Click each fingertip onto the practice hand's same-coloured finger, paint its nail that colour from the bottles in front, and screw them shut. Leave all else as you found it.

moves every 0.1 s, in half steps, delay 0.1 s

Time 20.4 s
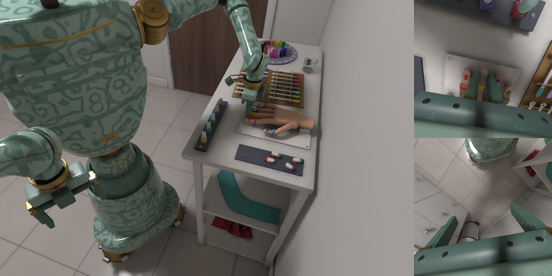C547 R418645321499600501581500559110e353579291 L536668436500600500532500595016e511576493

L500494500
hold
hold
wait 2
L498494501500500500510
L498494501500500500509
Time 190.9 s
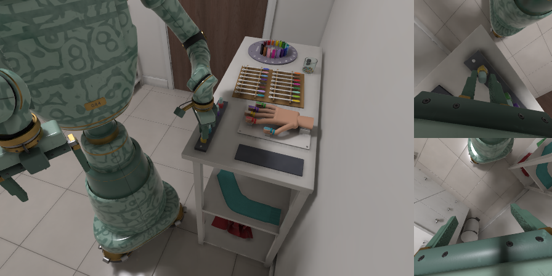C547 R418616321499600501581500559110e352543298 L492666405500600500468500595025e484614477

hold
L500500500500548500500
L500500500500598500500
L500500500501620502500e534478501
L500498500501620502500
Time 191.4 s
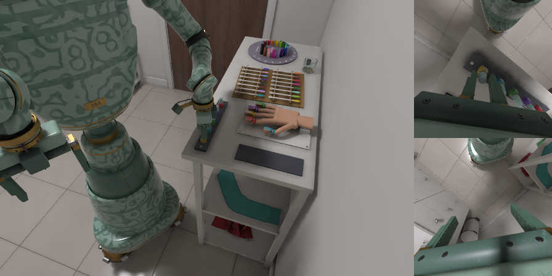C547 R418616321499600501581500559110e352543298 L492666405500600500512500599025e489610477

L499498498500620500500
L500498500500620500500e529480499
L500500500500620500500
L500500500501622502500
L500498500500622500500e522482496
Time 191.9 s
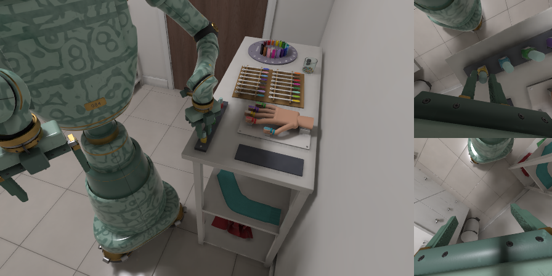C547 R418616321499600501581500559110e352543298 L492666405500600500593500536025e496605477

L500498500500620500500
L500500500500620500500
L501500502502620499500e516486496
L501500502502620499500
L498498501501622502500
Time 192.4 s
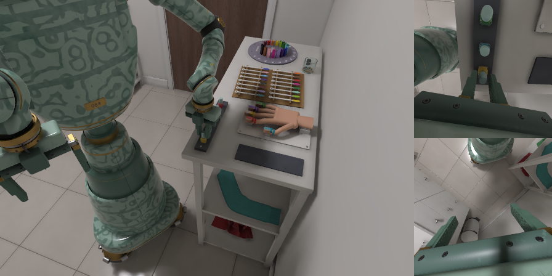C547 R418616321499600501581500559110e352543298 L492666405500600500575500434025e501601476

L500498500501622502500
L500500500500620500500e512488496
L498500501500620500500
L498500501500620500500
L500498500500620500500
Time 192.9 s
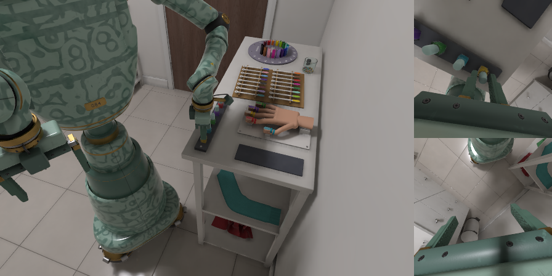C547 R418616321499600501581500559110e352543298 L492666405500600500477500403025e505597475

L500498500500614500500e509492496
L500498500500574500500
L500500500500528500482
hold
hold
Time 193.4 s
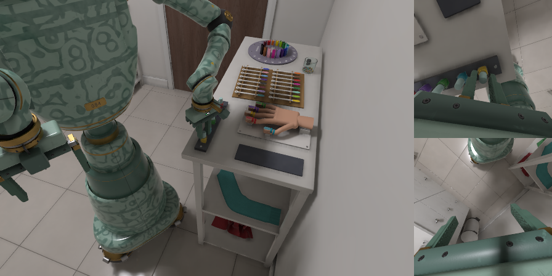C547 R418616321499600501581500559110e352543298 L492666405500600500422500437015e506596474

hold
L500500500500492500500
L500500500500452500500
L498500501500408500500
L498500501500384500500
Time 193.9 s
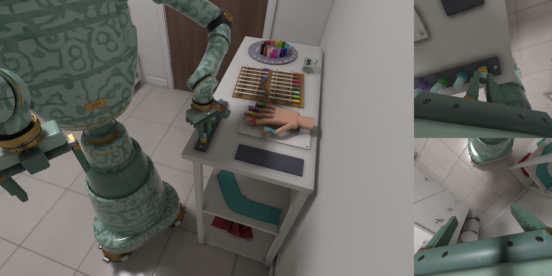C547 R418616321499600501581500559110e352543298 L492666404500600500439500421015e506597474

L498498501500380500500e485514505
L498500501498380501500
L500500500498378501500
L500500500500378500500
L500500500500380500500e482518504
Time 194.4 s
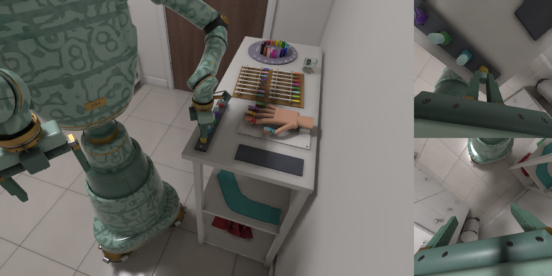C547 R418616321499600501581500559110e352543298 L492666405500600500541500409015e502600475

L500500500499380498500
L500498500499380498500
L500500500500378500500
L500500500500378500500e478518504
L500498500499380498500
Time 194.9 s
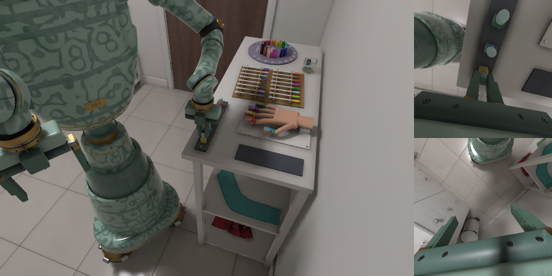C547 R418616321499600501581500559110e352543298 L492666405500600500600500494015e498604476

L500498500499380498500
L501498502500378500500e474520502
L501498502500378500500
L501498502499380498500
L501498502501380497500
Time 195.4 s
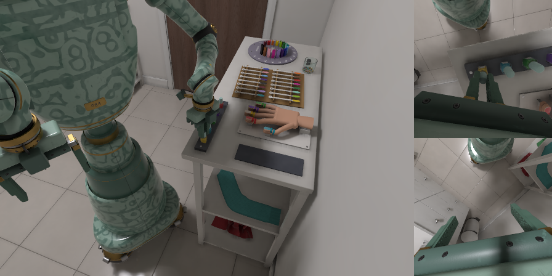C547 R418616321499600501581500559110e351543298 L492666404499600500552500586015e491609477

L501498502500380500500e467524496
L501498502500388500500
L498490501499428498500
L497482499499470498500
L499472498500494500500
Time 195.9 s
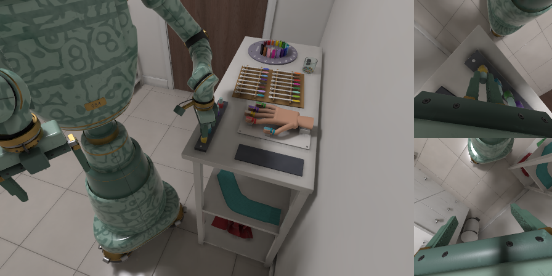C547 R418616321499600501581500559110e352543298 L492664405500600500469500595015e486613477

L500466500
L500464500
L500468500
L498480501
L498492501
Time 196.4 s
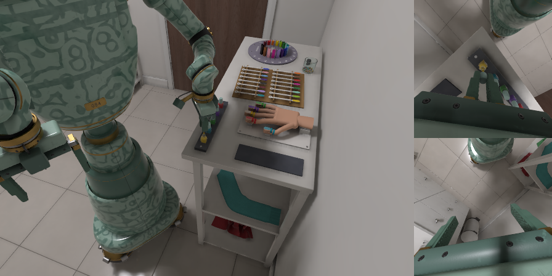C547 R418616321499600501581500559110e352543298 L492656405500600500468500595015e490610477

hold
L503498501
L514494511
L531488522e509482522
L555492542e508472538
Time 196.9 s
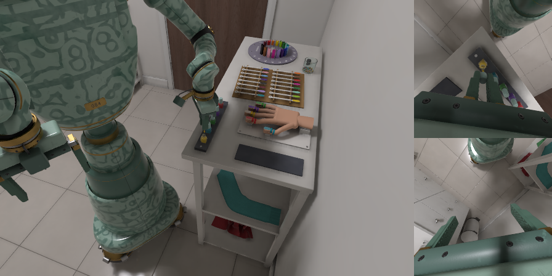C547 R418616321499600501581500559110e352543298 L494655406500600500468500595015e491608479

L575498556e505464549
L585502563e502464548
L586502564e498468541
L586502564e497474535
L586500564e496476529
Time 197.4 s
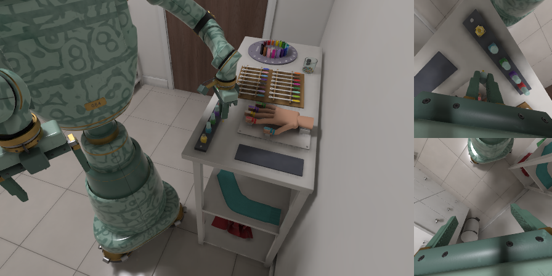C547 R418616321499600501581500559110e351543298 L514655420499600500468500595015e492599490

L586502564502500499500e498482519
L582502562e499488512
L568502551e501492506
L550500538e504496503
L528500520
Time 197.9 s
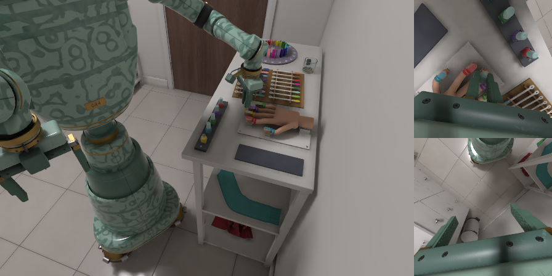C547 R418616321499600501581500559110e352543298 L535655435499600500468500595015e492596494

hold
L500498500
hold
hold
hold
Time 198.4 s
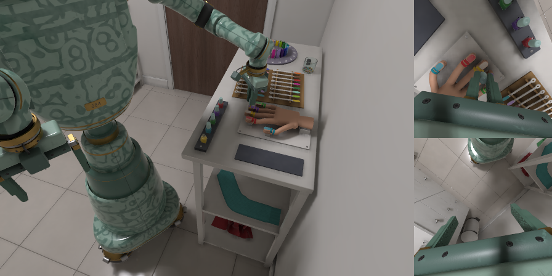C547 R418616321499600501581500559110e352543298 L537655437500600500468500595015e492596494

L502508499
L504516498
L502518499
L501514502
L500508500
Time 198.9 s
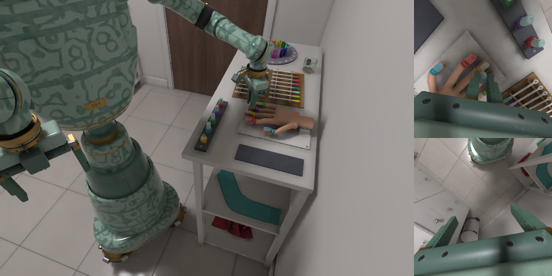C547 R418616321499600501581500559110e352543298 L537658437500600500468500595015e491598493

L498502501
L490502503
L480502505
L473502509
L473502509
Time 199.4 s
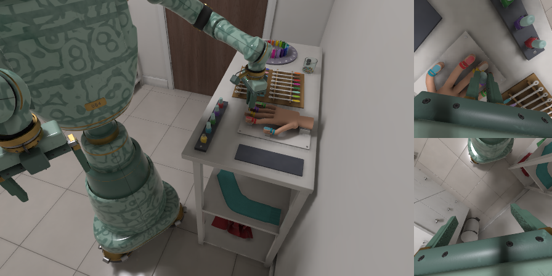C547 R418616321499600501581500559110e352543298 L535658437501600500468500595015e489598494

L481502503
L488502495
L496502491
L499502489
L505502493
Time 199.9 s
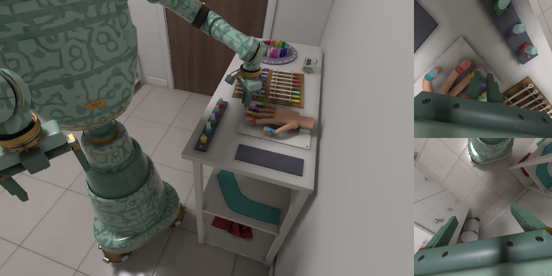C547 R418615321499600500581500559110e352543298 L532658437500600501468499595015e489598495

L512502496
L517502498
L521502496
L522502496
L521502494
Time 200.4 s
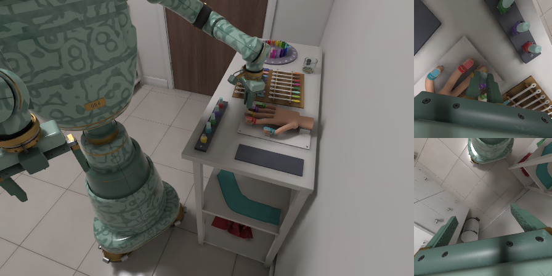C547 R418616321499600501581500559110e351543298 L535658436499600500468500595015e492597493

L511502490
L499502489
L491502496e490508498
L486502503
L482502509
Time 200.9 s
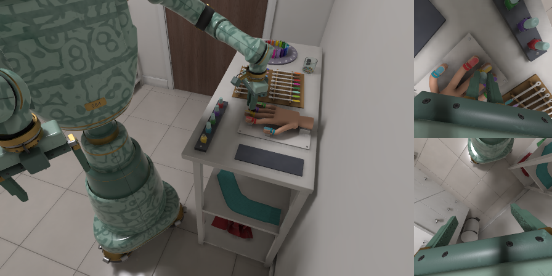C547 R418615321499600501581500559110e352543298 L536658435500600500468500595015e491598492

L480502510
L480502510
L481502507
L487502506
L495500503
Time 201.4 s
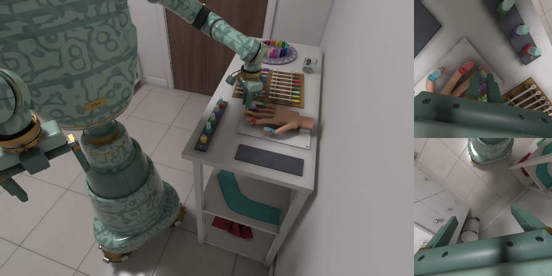C547 R418616321499600501581500559110e352543298 L532658436501600500468500595015e489598494

L501492502
L510482502
L521478503
L529482504
L519490502
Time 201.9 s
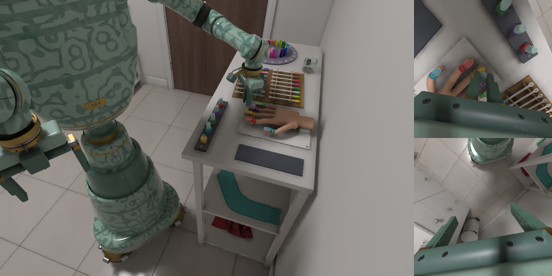C547 R418616321499600501581500559110e352543298 L535655437500600500468500595015e492596494

L507496501
hold
hold
L479500486
L455500469e495510498
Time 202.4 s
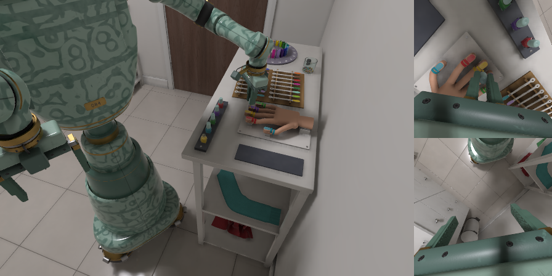C547 R418616321499600501581500559110e352543298 L536655437500600500468500595015e492595494

L430498450e496512493
L415498437e500514487
L408498432e504516478
L408498432e505522470
L407498430e504528462
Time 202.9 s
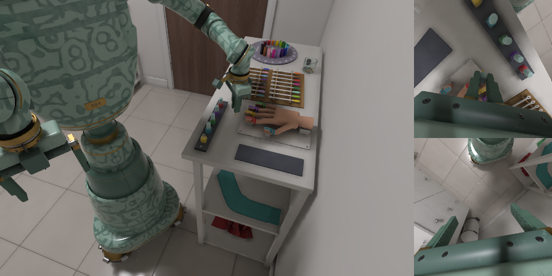C547 R418616321499600500581500559110e352543298 L517654422500600501468499595015e492599490

L407498430498500501500e502534454
L411498435e499538449
L419500442e495538449
L444510461
L470518479
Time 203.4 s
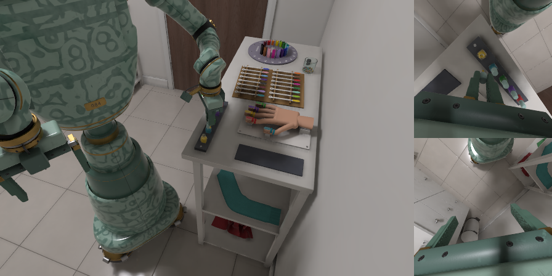C547 R418616321499600501581500559110e352543298 L494654406500600500468500595015e492608477

L487516493
hold
hold
hold
L501514502
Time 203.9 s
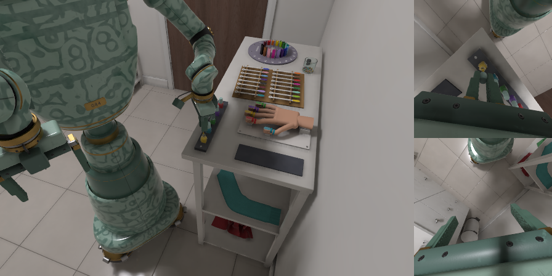C547 R418616321499600501581500559110e352543298 L492657404500600500468500595015e490610476

L501528502
L500532500
L498528501
L498522501
L500518500
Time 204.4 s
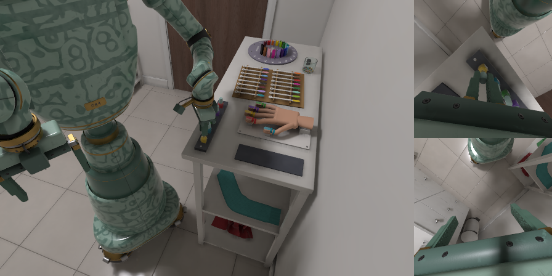C547 R418616321499600501581500559110e352543298 L492663404500600500468500595015e487612477

L500514500
L500518500500508500500
L500518500501548502500e503500501
L500518500503592501500e516492501
L502510499501614502500e527484500
